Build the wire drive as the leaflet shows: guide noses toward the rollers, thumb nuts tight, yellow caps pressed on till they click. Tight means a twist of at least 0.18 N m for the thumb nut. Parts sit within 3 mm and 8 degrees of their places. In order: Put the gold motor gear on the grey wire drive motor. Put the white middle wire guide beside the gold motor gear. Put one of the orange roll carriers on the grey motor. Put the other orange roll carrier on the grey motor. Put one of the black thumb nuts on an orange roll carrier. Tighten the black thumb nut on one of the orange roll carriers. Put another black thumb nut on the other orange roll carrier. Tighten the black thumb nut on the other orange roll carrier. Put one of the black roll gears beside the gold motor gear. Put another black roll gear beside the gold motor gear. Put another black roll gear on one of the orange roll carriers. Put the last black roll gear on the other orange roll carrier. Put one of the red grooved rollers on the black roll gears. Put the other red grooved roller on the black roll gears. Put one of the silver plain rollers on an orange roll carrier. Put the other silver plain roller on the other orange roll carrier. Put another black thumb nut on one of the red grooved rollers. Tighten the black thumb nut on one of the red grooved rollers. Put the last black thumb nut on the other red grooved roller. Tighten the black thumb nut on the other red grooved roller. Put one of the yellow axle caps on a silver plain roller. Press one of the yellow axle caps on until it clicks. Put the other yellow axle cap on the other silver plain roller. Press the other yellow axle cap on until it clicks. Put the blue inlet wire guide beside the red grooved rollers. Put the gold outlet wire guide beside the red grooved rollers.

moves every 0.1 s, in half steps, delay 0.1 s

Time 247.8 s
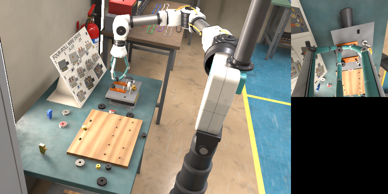C535 R487703580499600499553500415019t500484699i514507699m487507699e573612598

R499500497498646499500
R501500498500646500500
R501500498501648498500
R501500498501648498500e500500500
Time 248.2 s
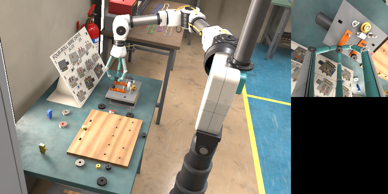C535 R487703580499600500474499403019t500483699i514507699m486507699e572612598

R501500498498648499500
R501500498500640500500
R504500498500602500500
hold
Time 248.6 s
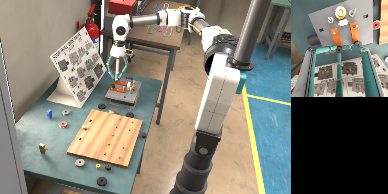C535 R486703580500600500409500458019t500483699i513507699m486507699e572612598

R504500498500522500500
hold
hold
hold
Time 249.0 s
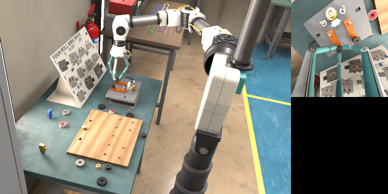C535 R486703580499600500406499467019t500484699i513508699m486507699e572612598

Rt500508498i491494497m508493497
R504498498500494500500t500501500i500500501m500500501
R502498497500458500500t500499500i501500500m499500500
R501498498500416500500t500498500i501500500m499500500e502494501
R501500498500382500500t500498499i502500499m499500499
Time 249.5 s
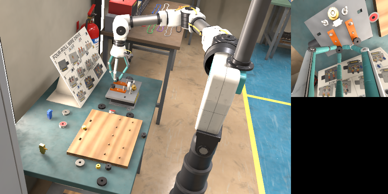C535 R487703580499600500410499456023t500482699i514509699m484508699e573613598

R501498498502368501500t500498500i502501500m499501500
R502496497502364501500t500498500i502501500
R502496497502362501500t500499500m499501500
R502496497502362501500t500499500i502501500m498502500
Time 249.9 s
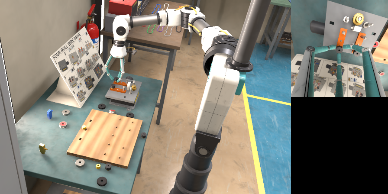C535 R487703580499600500462499407027t500479699i517509699m483508699e573612598

R501496498502362501500i502501500e500498500
R501498498502362501500i502501500m499502500
R501498498501362498500t500499500
R502498497500362500500t500499500
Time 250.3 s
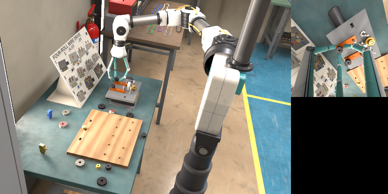C535 R487703580499600500539500408031t500479699i519511699m481511699e573612598

R502496497502362501500t500499500
R502496497502362501500t500500501
R502496497502362501500e500500500
R501498498500362500500
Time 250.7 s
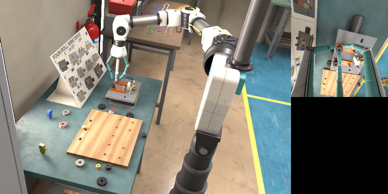C535 R487703580499600500596500471031t500478700i519511699m481511699e573613598

R499498497500362500500
R502498497500362500500
R502498497502362501500e500500500
R502496497502362501500
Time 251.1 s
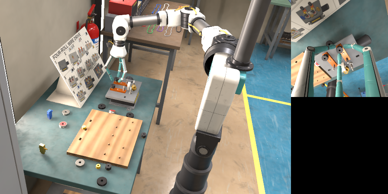C535 R487703580500600500593500538031t500478700i519511699m481511699e572613598

R501496498502362501500
R502496497500362500500
R502498497500362500500
R501498498500362500500e502496501
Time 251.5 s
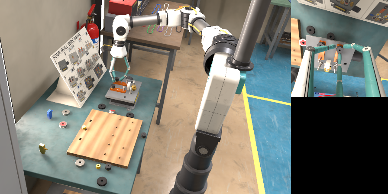C535 R487703580500600500530500595031t500478700i519511699m481511699e572613598

R501498498500362500500
R501496498500362500500
R500496496500362500500
R502496497500362500500
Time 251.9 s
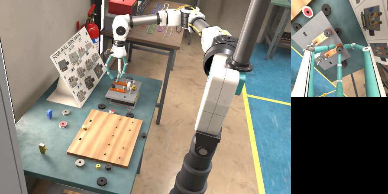C535 R487703580500600500454500589031t500478700i519511699m481511699e572612598

R502498497502362501500
R501498498502362501500e500498500
R502498497500368500500
R501496498500404500500
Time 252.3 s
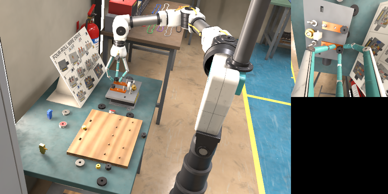C535 R487703580500600500405500531031t500478700i519511699m481511699e572612598

hold
hold
hold
R502498497
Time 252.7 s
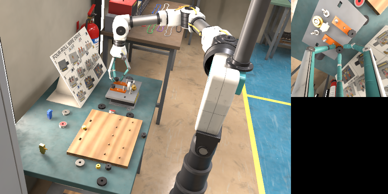C535 R487703580500600500400500509031t500478700i519511699m481511699e572612598

hold
R502496497t500506500i496498501m504498501
R499494497
R499492497t500506500i496498500m504497500
Rt500501500i495497500m505497500
R499494497500522500500i495497499m506497499
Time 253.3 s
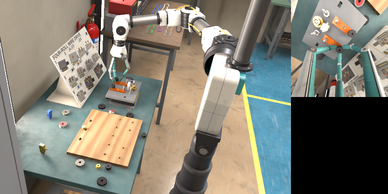C535 R487703580500600500400500509023t500482700i516509700m484509700e572612598

R502496497500564500500t500504499i498499499m503499499
R502496497500604500500t500511496i491496496m510495496
R502496497500626500500t500517494i482492493m517489492
R502496497500634500500t500514495i484493494m514488493e500500500
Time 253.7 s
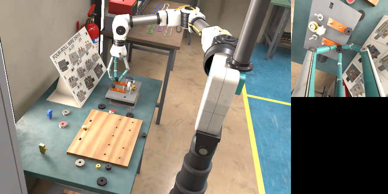C535 R487702580500600500406500535021t500483700i515507700m486510700e572612598

R501496498500638500500t500512496i484494494
R501496498500638500500m514487494
R501496498500638500500
R502496497500638500500e500500500
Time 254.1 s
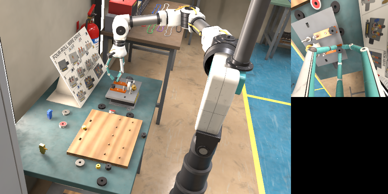C535 R486703580500600500457500590019t500484699i514507699m486509700e572612598

R502496497500638500500
R502496497500638500500i484495494
R502496497500638500500
R502496497498638499500e500500500
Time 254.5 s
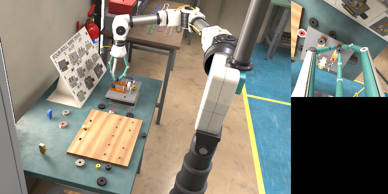C535 R486703580500600500533500594019t500484699i514507699m486509700e572612598

R502496497498640499500i483495494m514486493
R502496497500640500500
R503496495501638498500
R502496494501638498500t500513496i482494494m516485492e500500500
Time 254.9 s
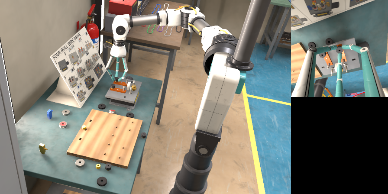C535 R486703580500600499590501543019t500484699i513507699m486509700e572612598

R502496494500638500500t500515495i480493492m519484491
R502496494500638500500t500517494i478492491m520483490
R502496494500638500500
R500496496498638499500e502496501
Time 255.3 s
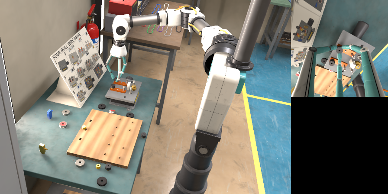C535 R487703580500600500594500467019t500485699i513507699m486508700e573612598

R500496496500638500500
R499496494500638500500
R499494494500638500500
R499496494500638500500
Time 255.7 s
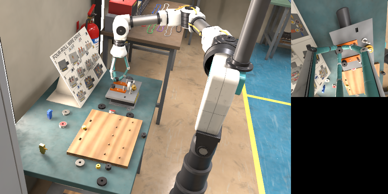C535 R487703580500600500535500406018t500485699i513507699m486508700e572612598

R499496494500638500500
R498496496500638500500e500498500
R498496496500638500500
R499496497500638500500
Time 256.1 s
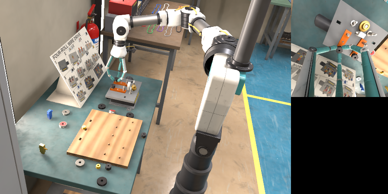C535 R487703580500600500468500405018t500484699i513507699m486508700e572612598

R499496497500638500500
R499496497500616500500
R499496497500574500500
hold
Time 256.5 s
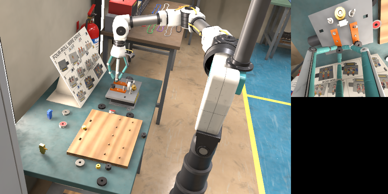C535 R487703580500600500409500459018t500485699i513507699m486508700e572612598

Rt500516495i478493492
hold
hold
Rt500513496i484495494m516488493
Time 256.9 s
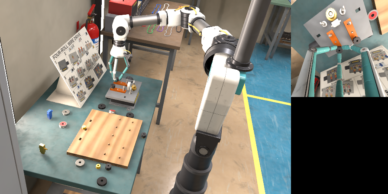C535 R487703580500600500406500467019t500484699i512508699m485508700e572612598

Rt500504499i495498498m506496498
Rt500499500i501500500m500501500
Rt500499500i501501500m499501500
Rt500499500i501501500m499501500
R501496498t500498500i501501500m498501500
Rt500496500i504502500m496502500
Rt500496500i504502500m497502500
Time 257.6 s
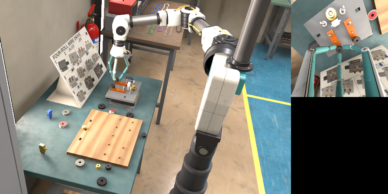C535 R486703580500600500406500467027t500480700i516509699m482510700e572612598

Ri503502500
hold
R502498497500494500500
R502498497500456500500t500501500
R502498497500414500500e500498500
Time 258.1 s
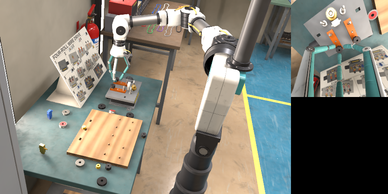C535 R487703580500600500406500466033t500477700i519511699m480511700e572612598

R501498498500382500500
R501496498500368500500
R501496498500364500500
R502496497500362500500
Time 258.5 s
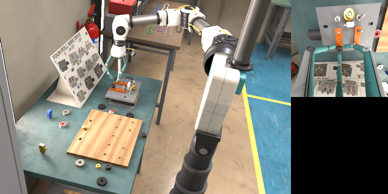C535 R487703580500600499438500422032t500478700i519511699m480511700e572612598

R502498497500362500500e500500500
R500498496499362502500
R499498497501362503500
R502498497502362501500
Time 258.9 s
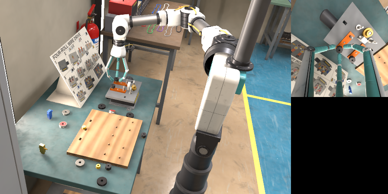C535 R486703580500600499520499402032t500478700i519511699m480511700e572612598

R502498497502362501500e500500500
R502496497500362500500
R499496497500362500500
R501496498500362500500
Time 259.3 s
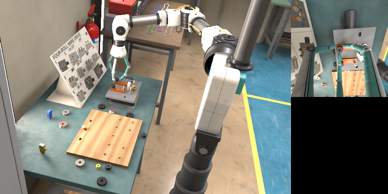C535 R487703580500600500578500437032t500478700i519511699m480511700e572612598

R502498497500362500500
R502496497500362500500e502496501
R502496497500362500500
R499496497501362503500
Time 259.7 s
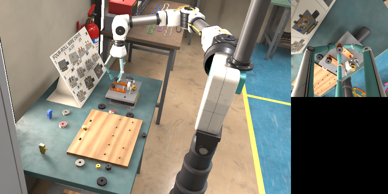C535 R487703580501600500600499510032t500478700i519511699m480511700e572612598

R501496498499362502500
R501498498500362500500
R502498497500362500500
R502498497500360500500e500496500
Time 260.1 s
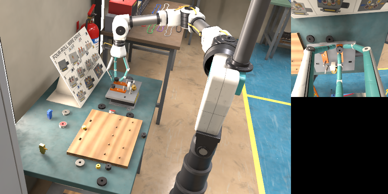C535 R487703580500600500556500583032t500478700i519511699m480511700e572612598

R502498497500360500500
R502496497500362500500
R501496498499362502500
R501496498499362502500
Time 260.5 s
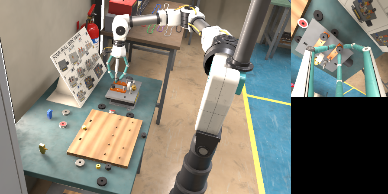C535 R487703580500600500490500600032t500478700i519511699m480511700e572612598

R501496498500362500500
R502498497502362501500e500502500
R502498497502362501500
R502498497500368500500
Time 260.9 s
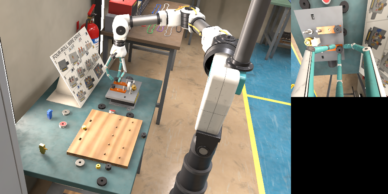C535 R487702580500600500423500564032t500478700i519511699m480511700e572612598

R502498497500406500500
R501498498500448500500
hold
hold
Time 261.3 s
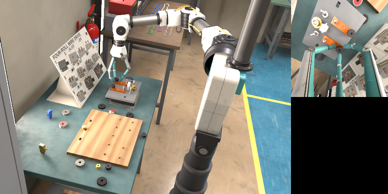C535 R486703580500600500400500509032t500478700i519511699m480511700e572613598

R502496497
hold
R502496497t500506500i496498501m505497500
hold
Rt500506500i496497500m505497500
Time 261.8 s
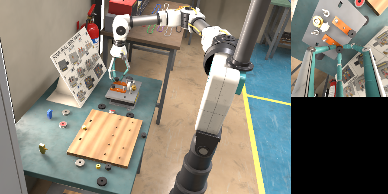C535 R487703580500600500400500508024t500482700i516510700m484509700e573613598

R502496497t500501499i494497499m502499499
R502496497500522500500i495497499
R501496498500564500500t500505499m506496498e500498500
R501496498500604500500t500512497i489494496m514492495
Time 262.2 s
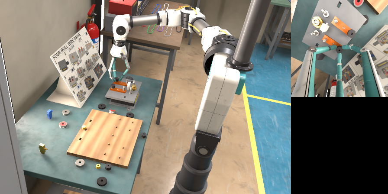C535 R487702580500600500401500514022t500482699i514508700m484509700e573613598

R501496498500628500500t500514496i485492494m517489494
R502496497500634500500i484492494m515489494
R500496496500638500500e500500500
R500496496500638500500t500513496i483492493m515489494
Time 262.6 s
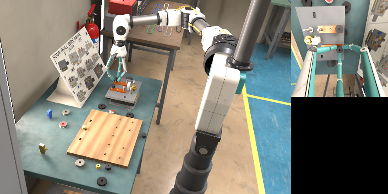C535 R487703580500600500440500580020t500484699i514507700m486509700e573613598

R499496497500638500500
R501496498500638500500t500514496m516489494
R501496498500638500500t500514495i483491493m517489493e502496501
R502496497500638500500i482491493
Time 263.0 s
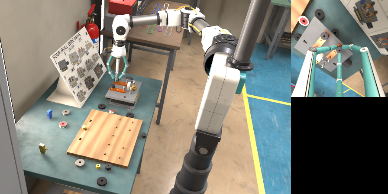C535 R487703580500600500504500600019t500485699i514508700m485508700e572612598

R502496497500638500500m518489493
R502496497500638500500t500515495i481490492
R501496498500638500500t500514495m518488492
R502496497500638500500
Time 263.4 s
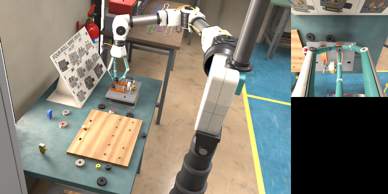C535 R487703580500600500573500568019t500485699i514508700m486508700e572612598

R502496497500640500500e500498500
R502496497500640500500
R502496497500638500500
R502496497500638500500
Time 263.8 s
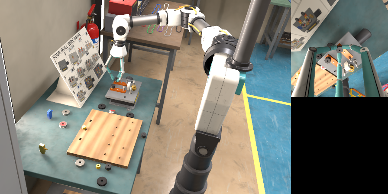C535 R487703580500600500599500487019t500485699i514508700m486508699e572612598

R502496497500638500500
R502496497500638500500e500500500
R502496497498638499500
R502496497498638499500
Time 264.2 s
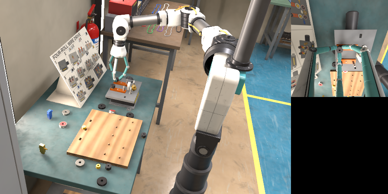C535 R487703580500600500561500421019t500484699i514507700m486508699e572612598

R502496497500638500500
R502496497500638500500e500500500
R502496497500638500500
R502496497500640500500
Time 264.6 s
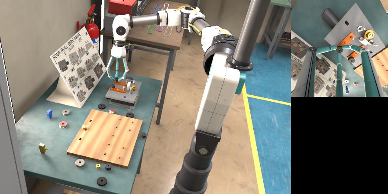C535 R487703580500600500498500400019t500484699i514507700m486508699e573612598

R502496497500640500500
R500496496500638500500t500516495i479490491m519487492e502496501
R500496496500638500500t500517494i478489490m520487491
R500496496500614500500
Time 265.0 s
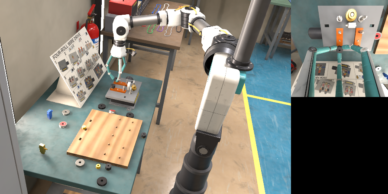C535 R487703580500600500421500438019t500485699i513508699m486508699e572612598

R500496496500574500500m521487491
hold
hold
hold
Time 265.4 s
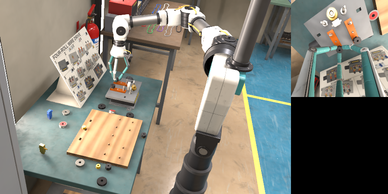C535 R487703580500600500406500466019t500485699i513508699m485507699e572612598

hold
Rt500513496i483491493m516491494
Rt500504499i494497498m506497498
Rt500499500i501500500m499500500
Rt500499500i501501500m499500500
R501496498t500499500i501501500m499501500
Rt500499500i502501500m499501500
Rt500496500i504502500m497502500
Rt500496500
Ri502502500
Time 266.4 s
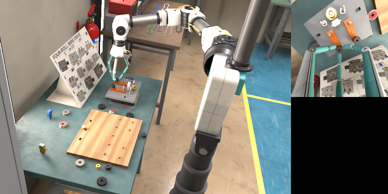C535 R486703580500600500406500467030t500478700i518510700m481510700e572612598

Ri501501500m500501500
R502498497500494500500
R502498497500458500500
R502498497500414500500
R502498497500382500500
